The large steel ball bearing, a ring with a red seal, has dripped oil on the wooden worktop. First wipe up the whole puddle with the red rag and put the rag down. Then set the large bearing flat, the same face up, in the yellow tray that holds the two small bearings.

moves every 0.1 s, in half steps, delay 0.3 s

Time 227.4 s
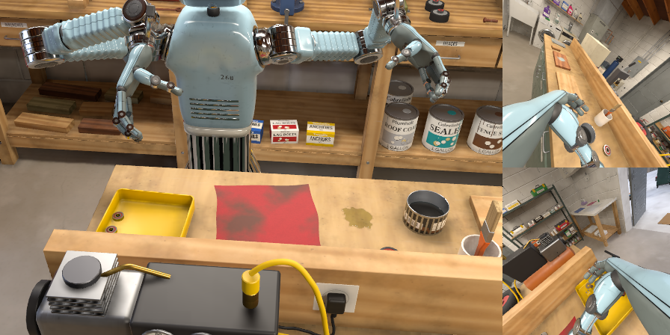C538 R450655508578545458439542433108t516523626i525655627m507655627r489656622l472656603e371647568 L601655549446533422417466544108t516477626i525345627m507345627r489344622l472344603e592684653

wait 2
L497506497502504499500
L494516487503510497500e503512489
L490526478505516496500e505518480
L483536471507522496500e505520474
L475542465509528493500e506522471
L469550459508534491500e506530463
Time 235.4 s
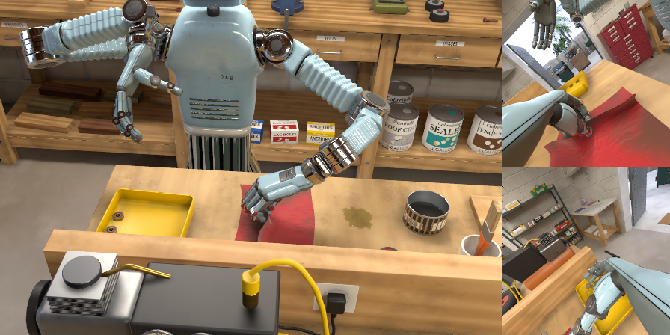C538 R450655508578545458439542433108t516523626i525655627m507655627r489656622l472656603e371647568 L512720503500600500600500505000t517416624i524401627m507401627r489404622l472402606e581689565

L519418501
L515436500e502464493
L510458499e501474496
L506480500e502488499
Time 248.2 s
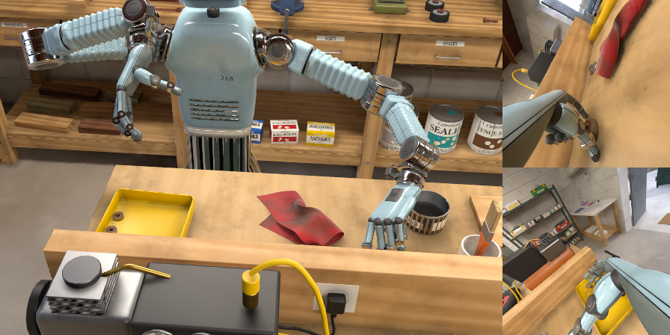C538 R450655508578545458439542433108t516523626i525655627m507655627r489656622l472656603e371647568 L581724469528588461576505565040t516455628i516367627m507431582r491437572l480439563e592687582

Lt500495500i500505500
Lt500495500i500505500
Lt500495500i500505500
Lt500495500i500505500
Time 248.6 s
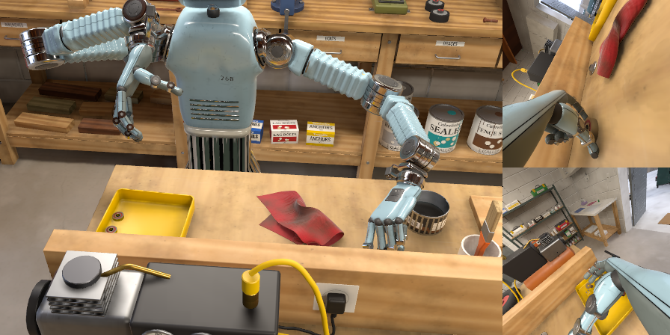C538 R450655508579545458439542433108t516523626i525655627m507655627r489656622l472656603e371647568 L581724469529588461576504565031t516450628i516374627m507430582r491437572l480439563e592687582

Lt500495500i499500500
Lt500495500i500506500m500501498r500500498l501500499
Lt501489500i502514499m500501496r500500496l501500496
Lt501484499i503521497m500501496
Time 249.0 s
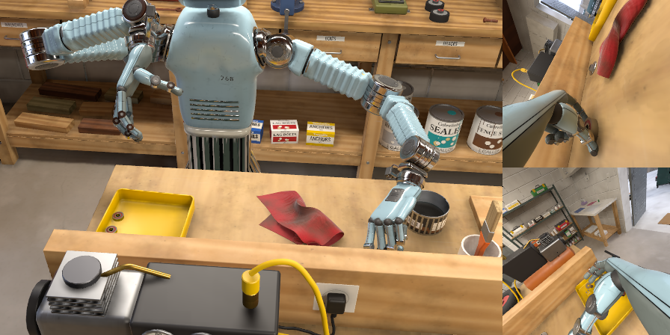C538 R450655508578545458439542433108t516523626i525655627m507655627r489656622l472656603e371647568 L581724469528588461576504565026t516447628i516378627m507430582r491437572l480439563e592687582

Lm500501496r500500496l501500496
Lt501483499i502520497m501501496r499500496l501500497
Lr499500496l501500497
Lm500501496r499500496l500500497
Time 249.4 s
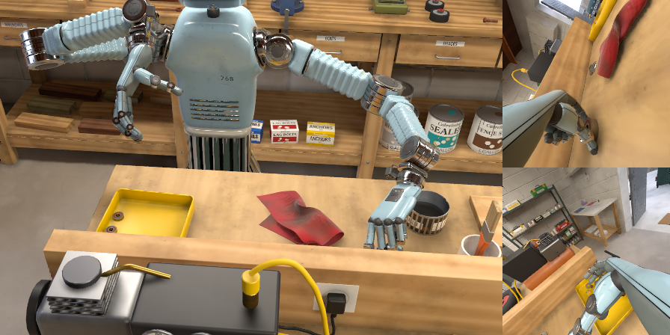C538 R450655508578545458439542433108t516523626i525655627m507655627r489656622l472656603e371647568 L581724469528588461576505565023t516445628i517381627m507430580r491438568l480439559e592687582

Lt500484499m500501496r500500496l500500497
L500498500
L498484501m501501496r500499497l500499497
L498466499
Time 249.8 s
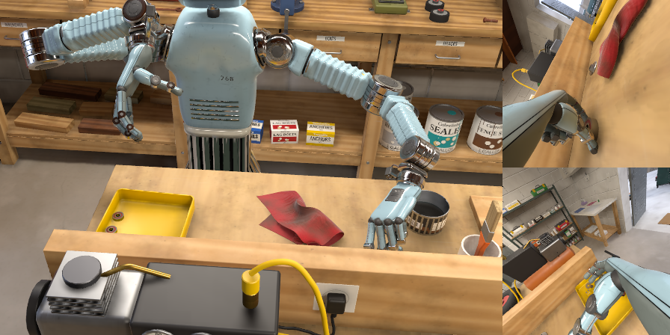C538 R450655508578545458439542433108t516523626i525655627m507655627r489656622l472656603e371647568 L581724469528588461576505565023t516445628i517380627m507430579r491438563l479439555e592687582

L494442500e506462500
L490426503r499498499l501500498e507456504
L490432503
L492454502
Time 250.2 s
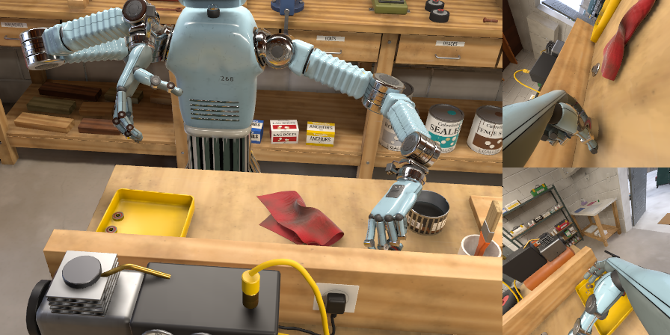C538 R450655508578546458439542433108t516523626i525655627m507655627r489656622l472656603e371647568 L580719469528588461576505565023t516444628i517380627m507430579r491438560l478438552e592685582

L496474501r499498499
hold
hold
hold
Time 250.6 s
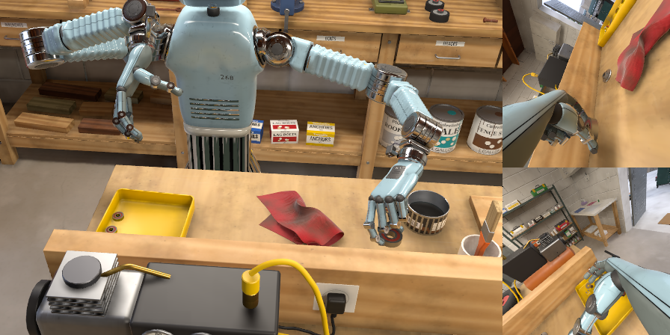C538 R450655508578545458439542433108t516523626i525655627m507655627r489656622l472656603e371647568 L578707469528588461576505565023t517444628i517380627m507430578r490436558l478438551e594678582

R479500500500506500500 L482486503
R458498498500510500500 L462470507
R434498496500516500500 L439458511
R417500495500522500500 L419458515
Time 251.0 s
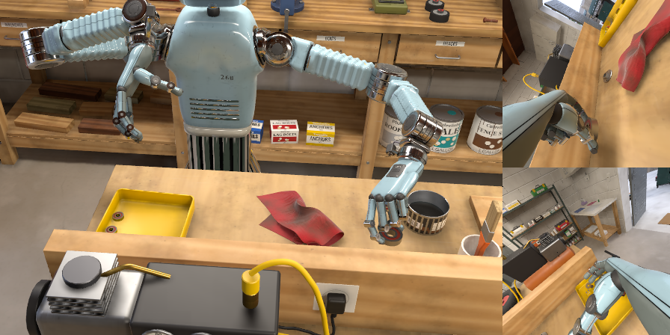C538 R448655507578546457438542434108t516523626i525655627m507655627r489656622l472656603e370647569 L577706469528588461576505565023t517444628i517380627m507430578r490435558l478438550e594677582

R408500497500524500500 L406470519500504500500
R405500502500524500500 L398482521500508500500e498484494
R410500507500524500500 L397492519500510500500e494490487
R419498509500522500500 L397496519499510502500
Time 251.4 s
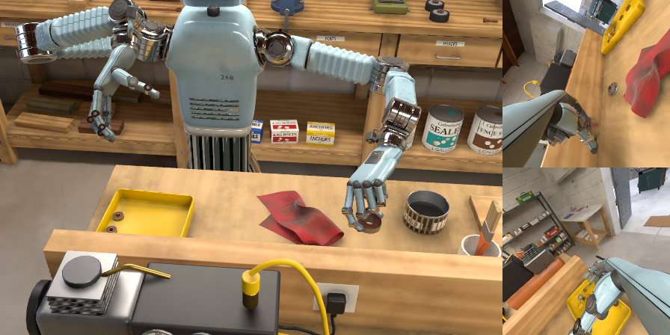C538 R434655506572546447430542442108t516523626i525655627m507655627r489656622l472656603e365647575 L563698472528588461576504565023t517444628i517380627m507430578r490435558l478438550e595672583

R440500507500518500500 L395498520499510502500
R462500507500512500500 L395498520500510500500
R482500503 L397498519500510500500
R494500502 L398498521501510502500
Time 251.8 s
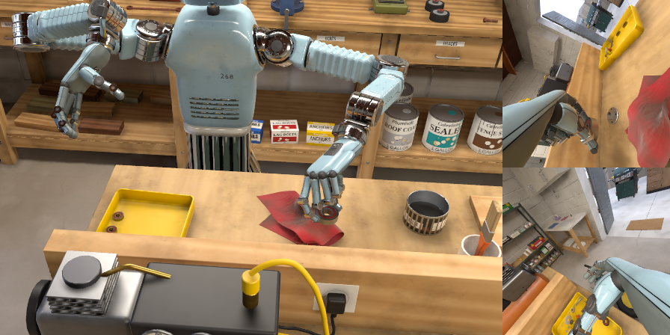C538 R414655507562545436422543454108t516523626i525655627m507655627r489656622l472656603e358646588 L540697476526587459580505560023t517444628i517380627m507430578r490435558l478438550e594670581

L398498521501510502500
L397498519501510502500
L395498520501510502500
L395498520500510500500
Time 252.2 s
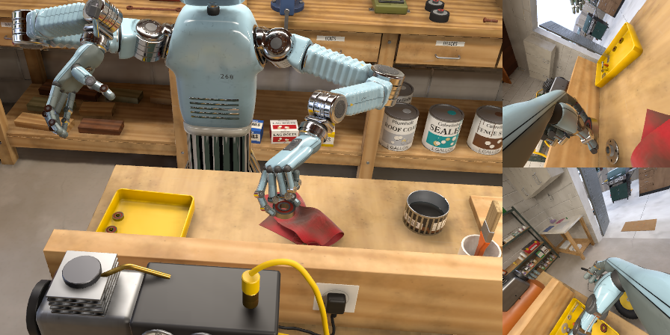C538 R410655507560545434420543457108t516523626i525655627m507655627r489656622l472656603e357645592 L517697480523588457584505554023t517444628i517380627m507430578r490435558l478438550e589674573

L397498519500510500500
L397498519500510500500
L398498521501510502500
L398498521499508502500
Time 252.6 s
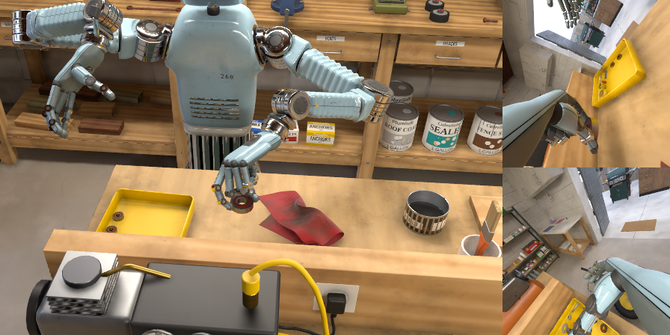C538 R410655507560545434420543457108t516523626i525655627m507655627r489656622l472656603e357645592 L491697485519588456588504547023t517444628i517380627m507430578r490435558l478438550e577679558

L398498521498508501500
L398500521500510500500
L402510520500510500500
L409524518501510502500
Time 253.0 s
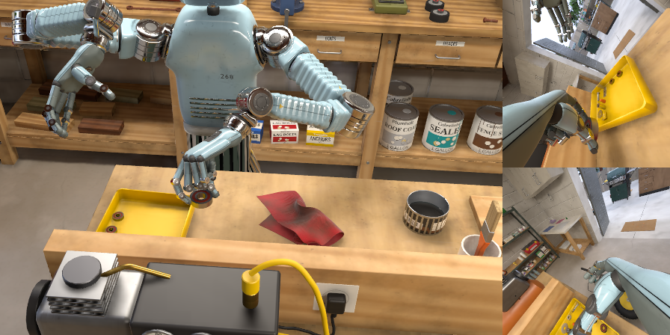C538 R411655507560545434420543457108t516523626i525655627m507655627r489656622l472656603e357645592 L468697489516588455591504541023t517444628i517380627m507430578r490435558l478438550e562682547

L429544514
L451562510
L469574507
L480574504
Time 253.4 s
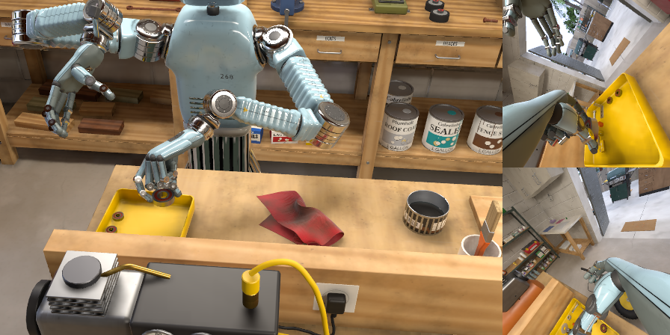C538 R410655507560545434420543457108t516523626i525655627m507655627r489656622l472656603e357645592 L449701492513588455593504536022t517444628i517380627m507430578r490435558l478438550e549685541

L488558503e496532507
L495542504
L499530502
L500520500
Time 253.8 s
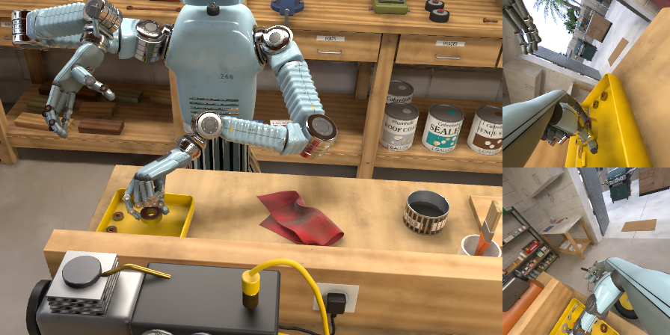C538 R410655507560545434420543457108t516523626i525655627m507655627r489656622l472656603e357645592 L442717494513588455593504536022t517444628i517380628m507430578r490435558l478438550e543694542

L501510502
hold
hold
L502502499t500489499i501516498m500501497
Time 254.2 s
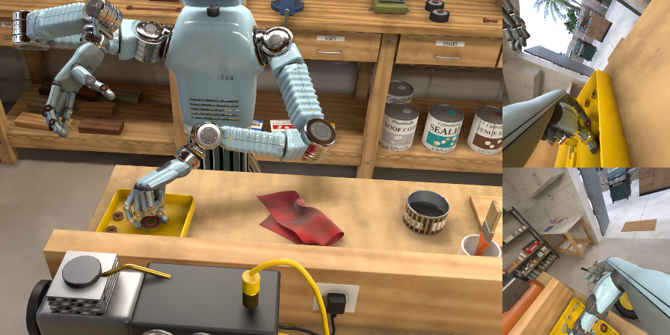C538 R410655507560545434420543457108t516523626i525655627m507655627r489656622l472656603e357646592 L442723494513588454593505535022t517444628i517380628m507430578r490435558l478438550e543698544

Lt500496500i500505500m500500499l500499500
Lt500501500i500499500m500501500l500500501
Lt500503500i500497500m500500499l500501500
Lt500505500i501496500m500500499l501500500
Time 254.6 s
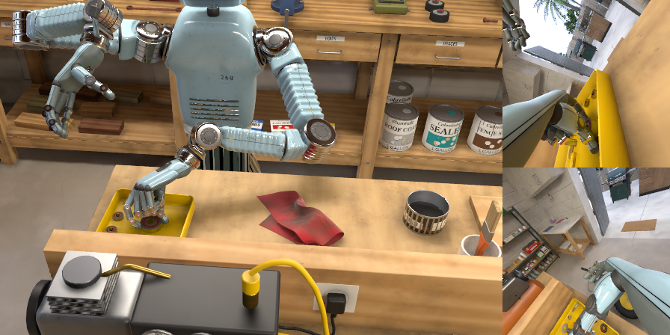C538 R410655507560545434420543457108t516523626i525655627m507655627r489656622l472656603e357646592 L442723494513588454593505535023t517444628i517380628m507430578r490435558l478438550e543699544

Lt500508500i500493500m500501500r501503504l502501505
Lt500509500i500494500m501501501r500501504l501501504
Lt499508500m501501501r500501509l501501508
L501498502t500508500i500498500r500500506l501500504
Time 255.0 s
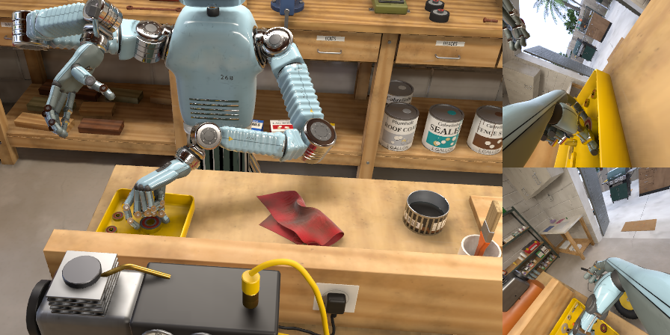C538 R410655507560545434420543457108t516523626i525655627m507655627r489656622l472656603e357646592 L442723494513588454593505535028t516447628i517375628m506430579r490435558l478438551e543698544

L501480502t500506499m500500501r500500503l501499504
L502458499t500511498i500492499r500500503l501500502
L504430501t500513500i500481500l501500502
L509410502t500514500i500481500r500500503l501500502
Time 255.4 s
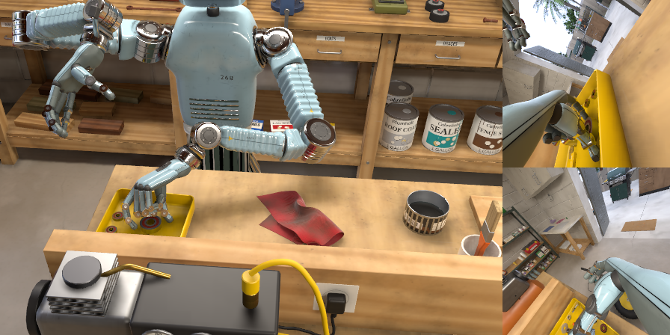C538 R410655507560545434420543457108t516523626i525655627m507655627r489656622l472656603e357646592 L442722494513588455593504535040t516457628i517370628m507431581r490437567l479439559e543698544

L520404503t500512499i500485499r500500503
L528404504t500509498i500493499l501500501
L532408503t500505499
L532416503
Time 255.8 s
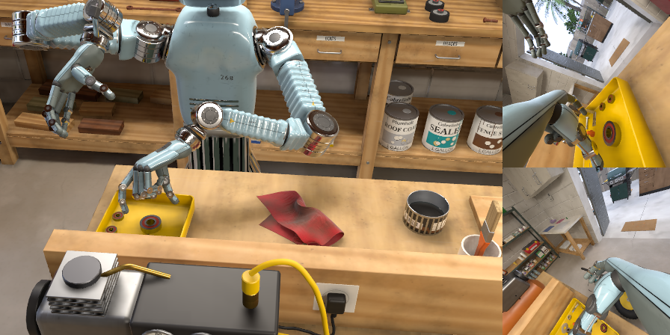C538 R410655507560545434420543457108t516523626i525655627m507655627r489656622l472656603e357646592 L443706494513588454593505535064t516471628i517350628m507431582r491437570l479439562e543691541

L526436503
L517458501
L508480500
hold
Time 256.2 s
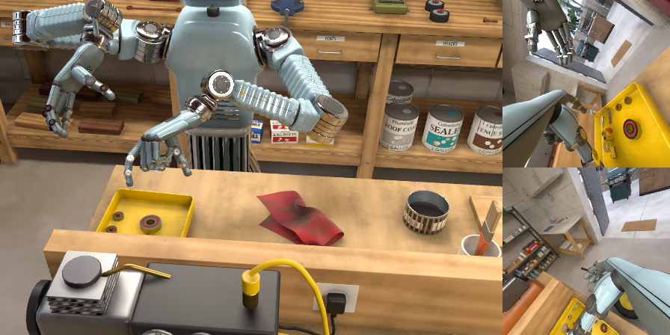C538 R410655507560545434420543457108t516523626i525655627m507655627r489656622l472656603e357646592 L450687495512588454593505535072t516477627i516345627m507431582r491437571l479439562e547679539

hold
hold
hold
hold
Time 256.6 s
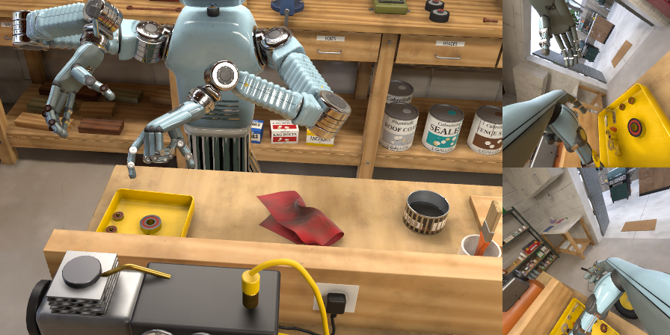C538 R410655507560545434420543457108t516523626i525655627m507655627r489656622l472656603e357646592 L452683495513588454593505535073t516478626i516345627m507431582r491437571l479439563e548675539

hold
hold
hold
hold
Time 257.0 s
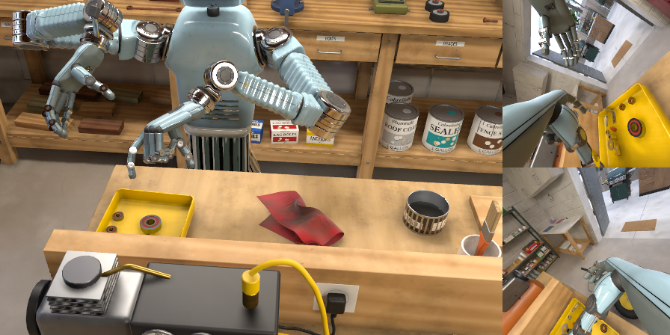C538 R410655507560545434420543457108t516523626i525655627m507655627r489656622l472656603e357646592 L452683495513588454593505535073t516478626i516345627m507431582r491437571l479439563e548675539

hold
hold
hold
hold
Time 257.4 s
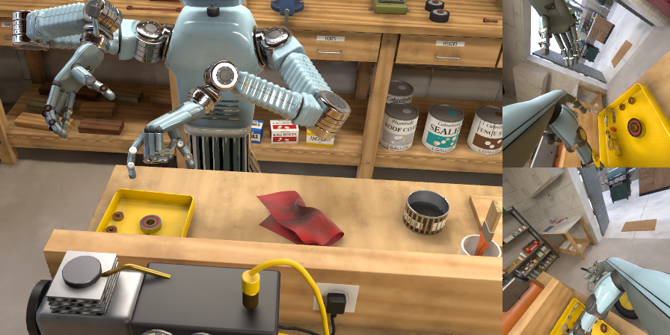C538 R410655507560545434420543457108t516523626i525655627m507655627r489656622l472656603e357646592 L452683495513588454593505535073t516478626i516345627m507431582r491437571l479439563e548675539

hold
hold
hold
hold
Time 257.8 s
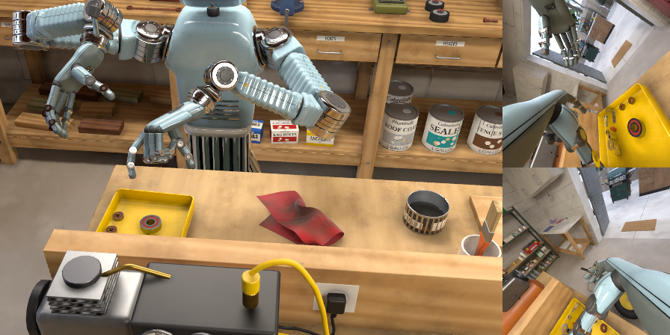C538 R410655507560545434420543457108t516523626i525655627m507655627r489656622l472656603e357646592 L452683495513588454593505535073t516478626i516345627m507431582r491437571l479439563e548675539

done
